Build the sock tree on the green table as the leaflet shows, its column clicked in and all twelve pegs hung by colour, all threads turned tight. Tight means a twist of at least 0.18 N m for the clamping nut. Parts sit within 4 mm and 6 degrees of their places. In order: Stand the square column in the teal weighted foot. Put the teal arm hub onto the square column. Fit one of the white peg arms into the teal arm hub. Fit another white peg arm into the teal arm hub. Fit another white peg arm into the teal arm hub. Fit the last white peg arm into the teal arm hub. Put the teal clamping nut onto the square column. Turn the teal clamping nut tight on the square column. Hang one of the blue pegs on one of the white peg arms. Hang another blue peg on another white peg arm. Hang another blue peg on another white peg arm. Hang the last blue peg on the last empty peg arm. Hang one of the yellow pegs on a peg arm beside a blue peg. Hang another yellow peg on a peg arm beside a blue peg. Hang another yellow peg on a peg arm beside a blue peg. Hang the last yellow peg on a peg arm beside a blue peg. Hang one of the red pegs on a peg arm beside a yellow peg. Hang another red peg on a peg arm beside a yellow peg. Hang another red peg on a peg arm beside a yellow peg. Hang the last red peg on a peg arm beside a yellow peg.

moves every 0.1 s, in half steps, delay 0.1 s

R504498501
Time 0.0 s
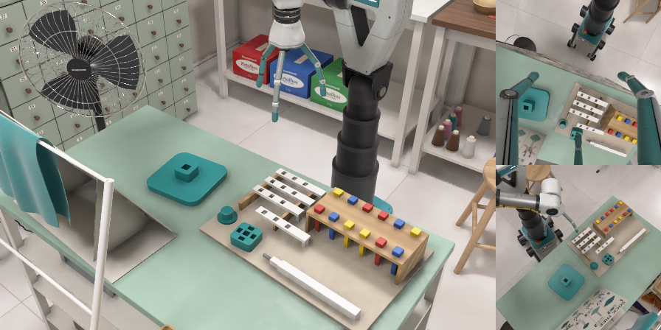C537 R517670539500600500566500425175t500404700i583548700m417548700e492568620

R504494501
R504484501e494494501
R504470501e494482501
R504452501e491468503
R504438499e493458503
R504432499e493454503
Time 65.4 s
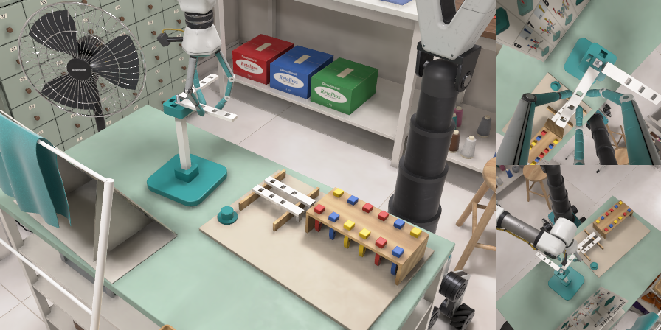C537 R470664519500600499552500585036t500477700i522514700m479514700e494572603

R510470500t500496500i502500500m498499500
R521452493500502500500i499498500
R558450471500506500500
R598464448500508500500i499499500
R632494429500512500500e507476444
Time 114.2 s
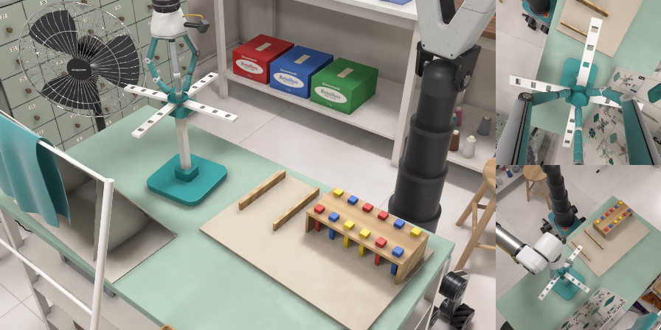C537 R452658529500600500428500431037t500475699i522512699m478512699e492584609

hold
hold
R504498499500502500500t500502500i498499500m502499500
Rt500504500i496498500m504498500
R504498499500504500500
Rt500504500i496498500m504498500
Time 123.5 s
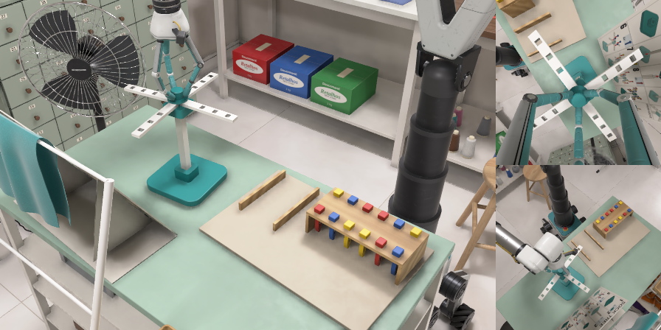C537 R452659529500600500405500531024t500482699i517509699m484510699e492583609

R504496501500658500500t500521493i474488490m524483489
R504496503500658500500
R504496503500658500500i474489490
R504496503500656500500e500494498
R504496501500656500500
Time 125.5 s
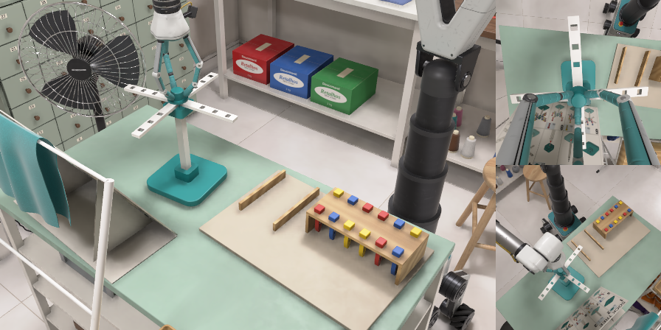C537 R452659529500600500524500403024t500482699i515510699m483509699e493576608

R502496498500612500500
hold
R502496498500530500500
hold
hold
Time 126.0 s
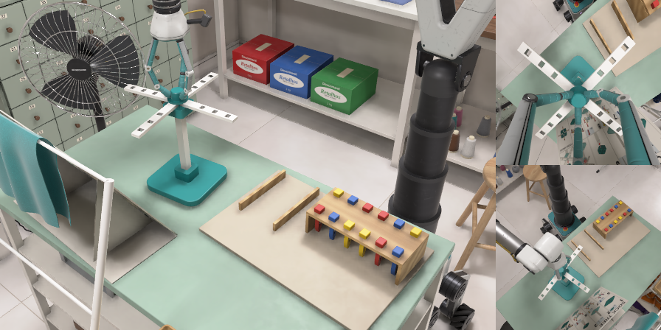C537 R452659529500600500466500406024t500482699i516509699m483509699e493576607

hold
hold
R502496500500496500500t500515495i481492493m520487492
R502496500500488500500t500505499i493497498m507496498
R502496500500450500500t500499500i501500500m499500500e500500500
R502496500500406502500t500499500i501501500m499501500
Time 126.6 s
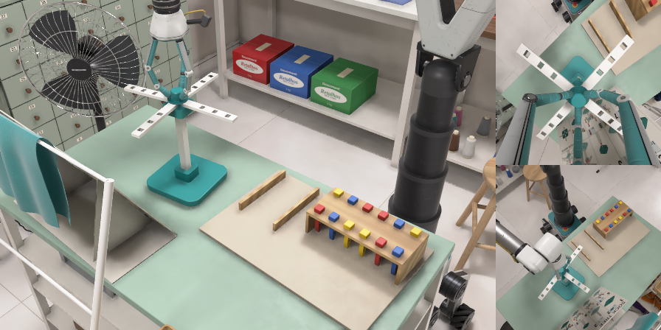C537 R452659529500600500467500405026t500481699i516510699m482509699e493576607

R504496501500370502500t500499500i501501500m499501500
R504498501500352500500t500499500i502501500m498502500
R504498501500346500500t500497500i503501500m497502500
R504498501500346500500i503501500
R504498499500344500500t500497500e498512500
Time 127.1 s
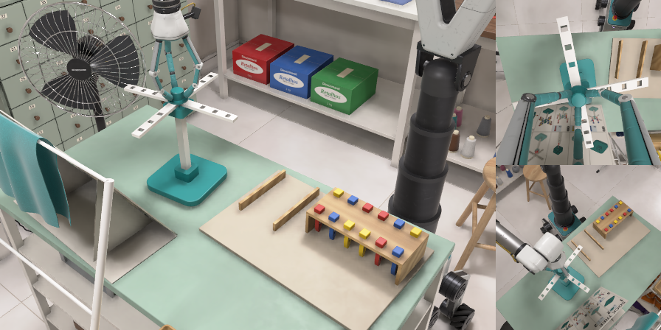C537 R452659529500600500550500413034t500477700i520512699m479511700e493578608

R504498501500344500500
R504498501500344500500i501500500m500501500
R504496499500344500500t500499500
R504496501500344502500
R504496501500344502500e499508504
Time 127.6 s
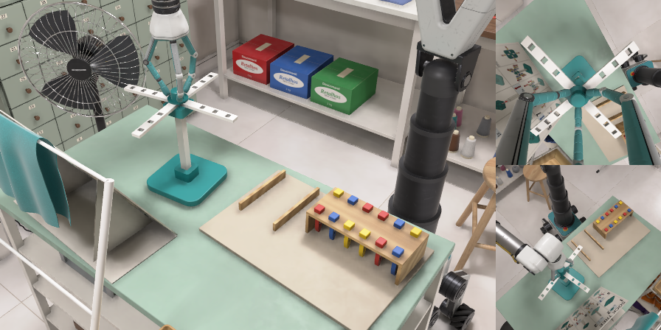C537 R452659529501600500600499498037t500475700i522513699m478513700e493579608

R504498501500344502500
R504498499500344500500
R504498499500344500500
R504498499500344500500
R504496501500344500500e500506502
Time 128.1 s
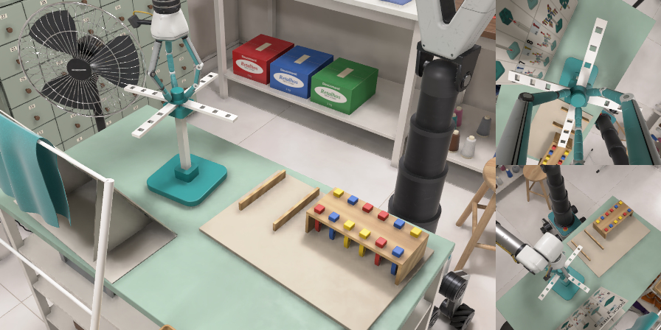C537 R452659529500600500553500585037t500475700i522513699m478513700e493581608

R504496501500350500500
R504496501500384500500
R504496499500424500500
R504498501500460500500
hold
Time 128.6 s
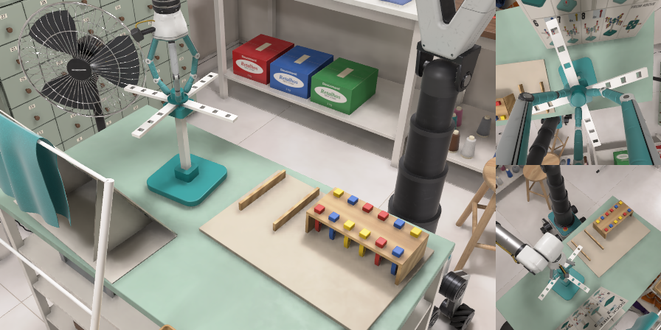C537 R452659529500600500476500597037t500475700i522513699m478513700e492581608

hold
hold
hold
hold
R504496499500502500500t500505500i496498500m504497500
hold
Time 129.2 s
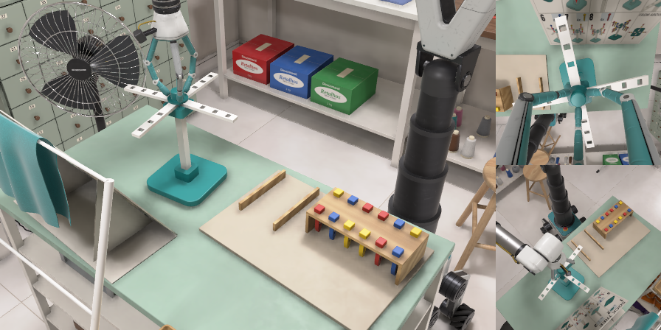C537 R452659529500600500471500596036t500476700i521512699m479512700e492581609

R504496499500504500500t500505500i496498500m504497500
Rt500505500i496498500m505498500
R504498501500504502500t500501500i500499500m505498500
R504498501500510502500t500504498i495497498m505497498
R502498500500546502500t500512496i485491495m514491495
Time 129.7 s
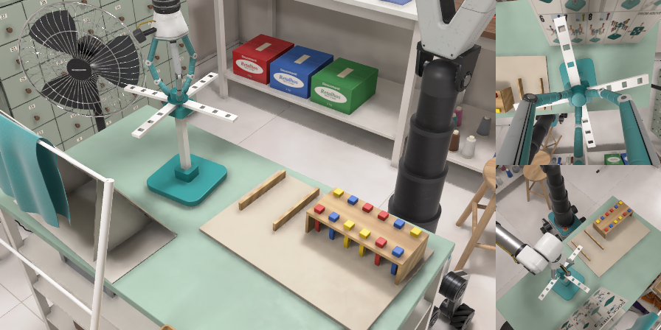C537 R452659529500600500474500596028t500480700i519511700m484510700e493581609

R502498500500588500500t500516495i480489493m518489493
R502496498500624500500m517489493
R504496501500642500500i482490494m517488493e500496498
R504496501500648500500
R504496501500650500500
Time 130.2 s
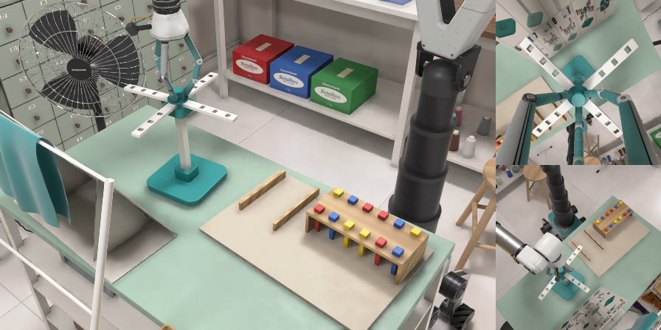C537 R452659529500600500544500590025t500481699i517510699m485510699e493581609

R504496501500650500500e502492500
R502496500500650500500
R504496501500650500500
R504496501500652500500
R504496501500652500500m516487493
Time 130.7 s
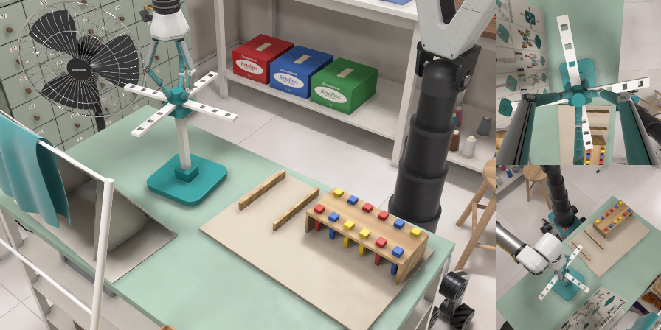C537 R452659529500600500599500512025t500481699i517510699m484510699e493579608

R504496501500652500500e501492496
R504496501500650500500
R504496501500650500500
R504496501500650500500
R504496501500644500500
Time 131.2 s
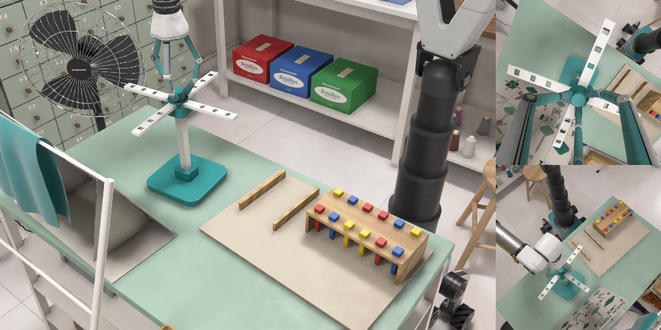C537 R452659529500600500564500423025t500481699i516510699m484509699e493578608

R504496501500612500500
R504496501500574500500
R504496501500538500500
R504496501500518500500t500516495i480489492m518484492
Rt500518494i477488490m520482490
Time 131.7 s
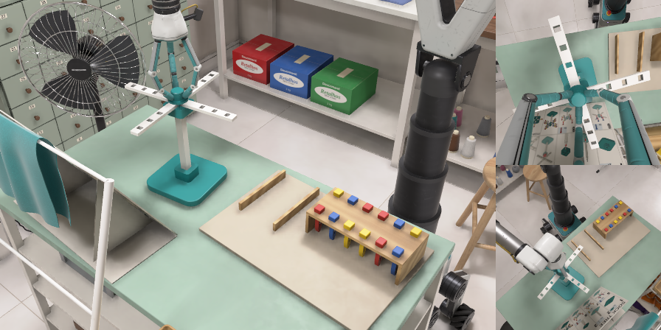C537 R452659529500600500518500402025t500481699i517509699m485510699e493577608

Rt500520493i474487489m522480489
hold
hold
R506496501500498500500t500510497i487493495m511490495
R506496501500492500500t500499500i500499500m501500500
R506496501500470500500i501500500m499500500e499498494
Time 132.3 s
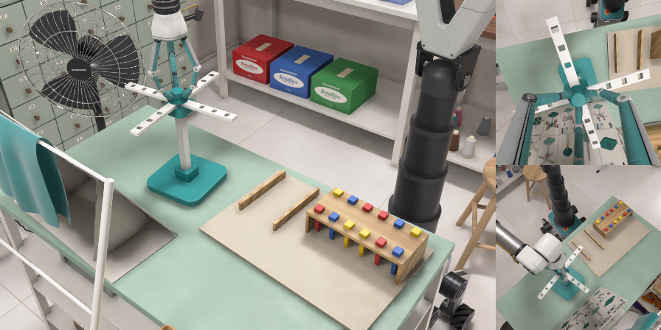C537 R452659529500600500517500402025t500481699i517509699m485510699e493577608

R504496501500444500500t500498500i501501500m499501500
R504496501500422500500t500498500i502501500m499501500
R504496501500414502500t500497500i502500500m499501500
R504498501500428502500t500497500i503501500m497502500
R504498499500450502500m498501500
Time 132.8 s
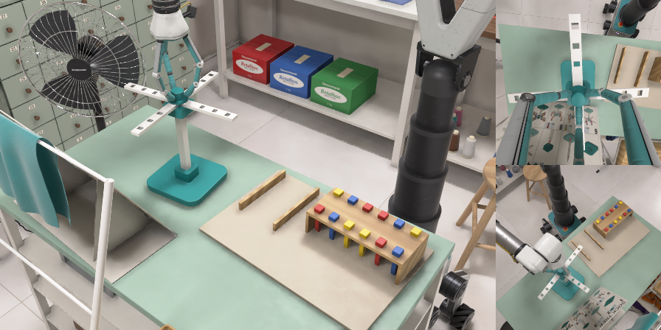C537 R452659529500600500554500416032t500477699i520511699m482512700e493577608

Rm497501500
R504496499500488500500
Rt500499500
hold
hold
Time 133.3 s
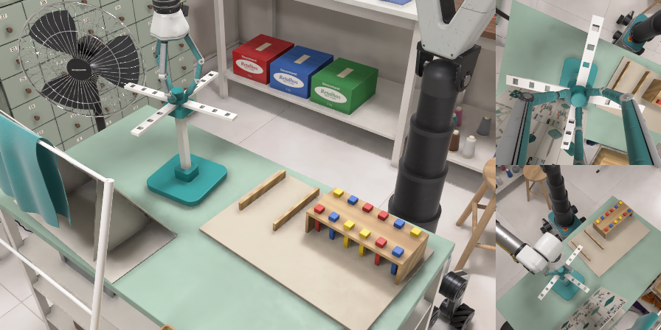C537 R452659529500600500567500426037t500475699i522512700m479513700e493578608

hold
Rt500504501i495498500m505496500
R504498501502502500500
Rt500505500
R504498501500504500500t500506500i496497500m501499500
R504496501500504500500t500502499i496497500
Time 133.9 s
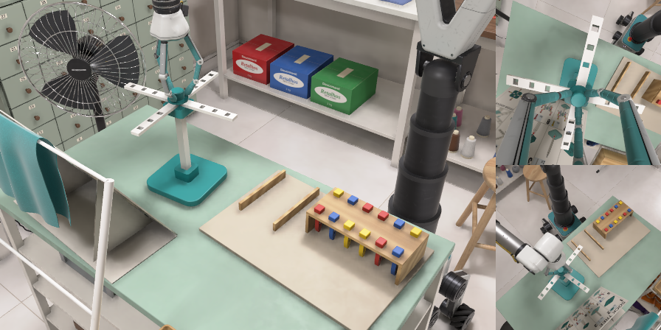C537 R452659529500600500567500426028t500479700i517510700m482511700e493577608

R504496501500508500500t500502499i498499499m503498499
R504498501500530500500t500509497i489494496m513492496
R504498499500556500500t500517494i481489492m522487491
R504496501500576500500t500516495m520488492
R504496501500584500500t500516495i479490492m519487492
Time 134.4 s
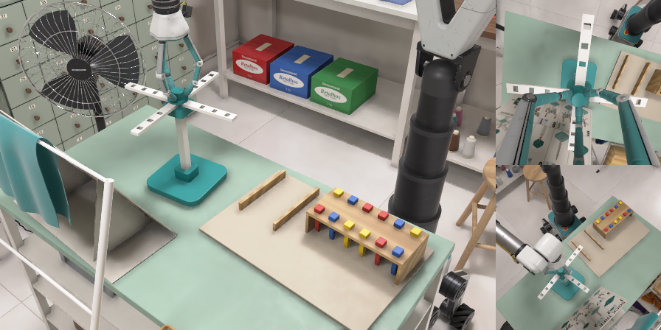C537 R452659529500600500548500412025t500481699i518507699m485512699e493577608

R504496499500570500500t500517494i475491491m520483491
R504496499500548502500t500519493i472492489m521479489
R504496499500526502500i469493489m521476489
Ri469494489m520476489
R504496499500506500500i469495489m520475489
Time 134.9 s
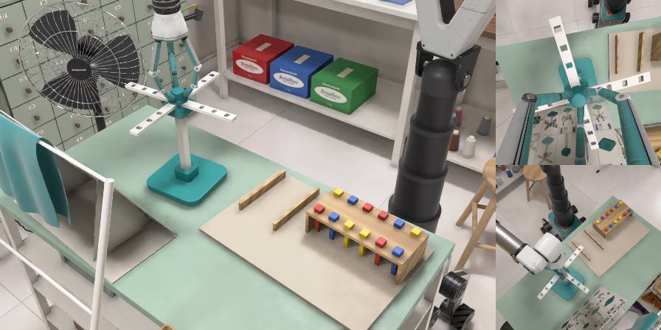C537 R452659529500600500518500402024t500482698i518505699m487513699e493577608

hold
Ri468496489m519474489
hold
R504496501500506500500i468497489m519474489
R504496501500526500500e500496498
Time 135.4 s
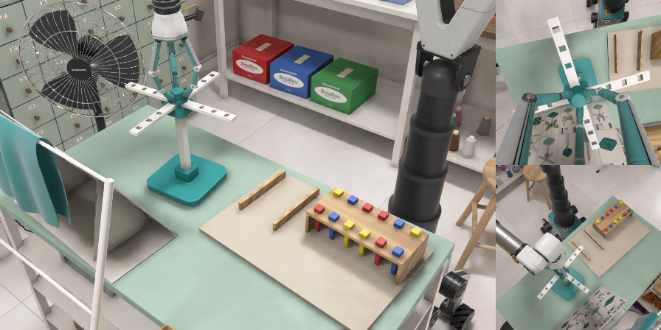C537 R452659529500600500517500401024t500482698i517506699m485512699e493577608

R504496501500548500500i468498489m520474489
R504496501500552500500m519473488
R504496499500542500500i467499488
hold
Ri467500488m519472488
